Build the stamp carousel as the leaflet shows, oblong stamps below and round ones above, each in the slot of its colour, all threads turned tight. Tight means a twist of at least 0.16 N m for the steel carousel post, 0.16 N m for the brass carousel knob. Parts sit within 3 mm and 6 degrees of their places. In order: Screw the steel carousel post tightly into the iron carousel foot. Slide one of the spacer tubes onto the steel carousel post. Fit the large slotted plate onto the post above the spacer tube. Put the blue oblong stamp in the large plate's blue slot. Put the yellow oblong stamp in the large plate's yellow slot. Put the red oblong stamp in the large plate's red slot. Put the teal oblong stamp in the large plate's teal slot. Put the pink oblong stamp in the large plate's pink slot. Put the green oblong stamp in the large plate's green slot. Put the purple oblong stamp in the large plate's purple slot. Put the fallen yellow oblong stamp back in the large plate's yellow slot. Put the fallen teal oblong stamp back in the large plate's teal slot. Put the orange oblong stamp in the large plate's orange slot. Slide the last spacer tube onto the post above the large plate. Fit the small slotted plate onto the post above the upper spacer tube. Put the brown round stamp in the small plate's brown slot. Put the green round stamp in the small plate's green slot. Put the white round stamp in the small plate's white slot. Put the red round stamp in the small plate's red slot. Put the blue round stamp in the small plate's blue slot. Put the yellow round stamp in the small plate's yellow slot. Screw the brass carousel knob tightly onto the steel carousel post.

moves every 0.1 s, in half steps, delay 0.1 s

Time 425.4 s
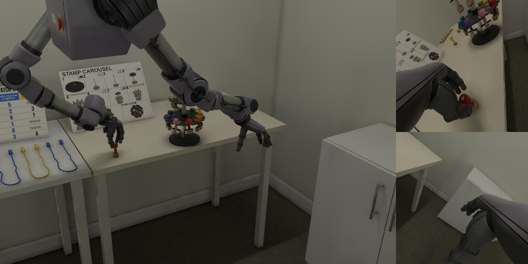C524 R555676623500600500587500548096t515488623i526605624m505606625r484606622l460602603e495591547 L417682640500600500464500407034t515478625i523428625m505429626r489460566l473462559e353589577

hold
Lt500498500i500502500m500503500
L500500500t500494500i500505500m500506500
hold
Lt500495500i500505500m500506500
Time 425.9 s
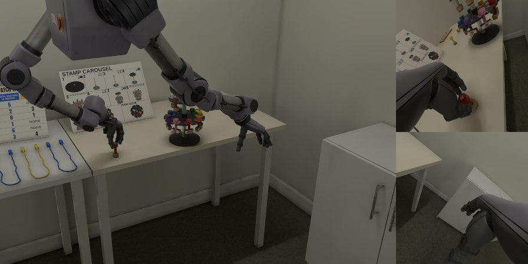C524 R555676623500600500587500548096t515488623i526605624m505606625r484606622l460602603e495591547 L417682640500600500464500407028t515475625i522431625m505433626r489460566l473462559e353589578

Lt500495500i500505500m500506500
Lt500495500i500505500m500506500
Lt500501500i500505500m500501499
Lt500501500i500505500
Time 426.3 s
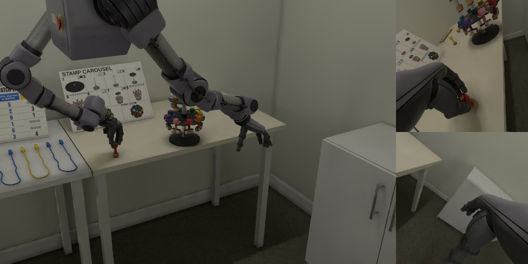C524 R555676623500600500587500548096t515488623i526605624m505606625r484606622l460602603e495591547 L417682640500600500464500407019t515471625i522437625m505437627r489460566l473462559e353589578

Li500505500
Lt500497500i500502500m500501500
Lt501492498i500501499m500503499r500500499
Lt501491498i500501499r500500497l500500498
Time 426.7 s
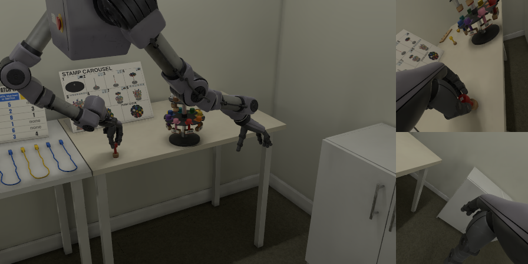C524 R555676623500600500587500548096t515488623i526605624m505606625r484606622l460602603e495591547 L417682640500600500464500407019t515473625i522440626m505437625r489460566l473462559e353589578

Li500502499m500503499
Lt500493498i500504498m500504498r500500497l500500497
Lt500492498i500505498m500505498r500500497
Ll500500498
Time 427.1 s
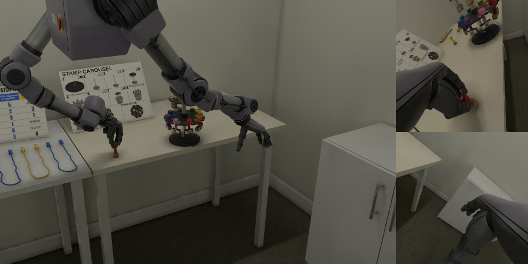C524 R555676623500600500587500548096t515488623i526605624m505606625r484606622l460602603e495591547 L417682640500600500464500407017t515471624i522440625m505438625r489460563l473462557e353589578

Li500504499r500500497l500500498
L500496500m500504499r500500497l500500498
L500476500t501493498i500503499r500499497l500499498
L506454501500502500500t501494499i500503500m500503499
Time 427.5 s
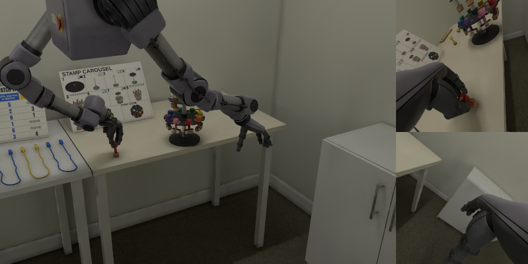C524 R555676623500600500587500548096t515488623i526605624m505606625r484606622l460602603e495591547 L417681640500600500464500407017t515471624i522440625m505438625r489460559l473462554e353589578

L534446509500514500500r500499500
L566450517500526500500t500495499
L589454524500534500500i500502499r500500501
L593456523500536500500r500500501l500500501
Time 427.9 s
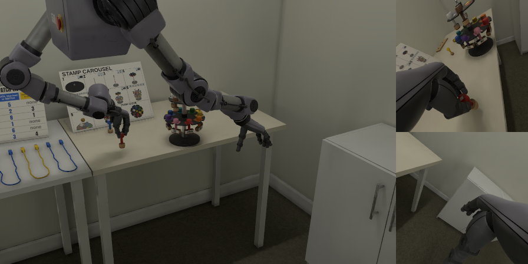C524 R555676623500600500587500548096t515488623i526605624m505606625r484606622l460602603e495591547 L424672642500600500455500411018t515471625i522440626m505438625r488459558l473461553e353589577

L596456524500538500500r500500501
L596458524500538500500r500500501
L596456524500540500500r500500501
L596456524500540500500
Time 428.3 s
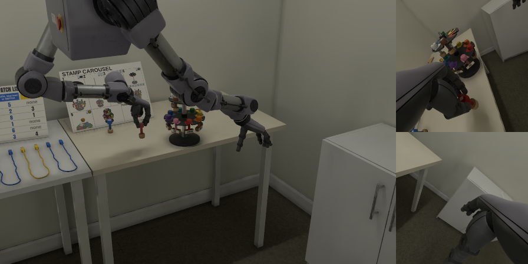C524 R555676623500600500587500548096t515488623i526605624m505606625r484606622l460602603e495591547 L447662647500600500430500429018t515471625i522440625m505438625r488459559l473461554e363598582

L595456527500538500500
L595456527500538500500
L594456525500538500500
L594456525500538500500
